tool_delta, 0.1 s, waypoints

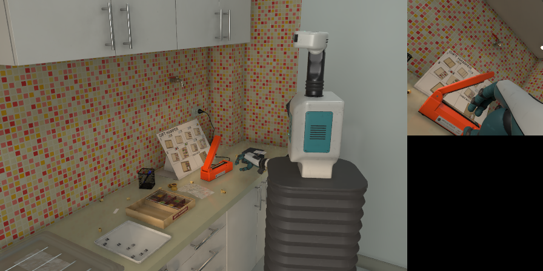R 188 751 1853, -59 64 48, -50 -76 40, 24, tips 15 27 124, 24 66 126, 6 66 125, -10 40 66, -21 40 59. Base. Camera 860, -1 29 96, 100 2 0

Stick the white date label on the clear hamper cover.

R500500500501500500499t500500500m500500500r500500500l500500499 B467454505
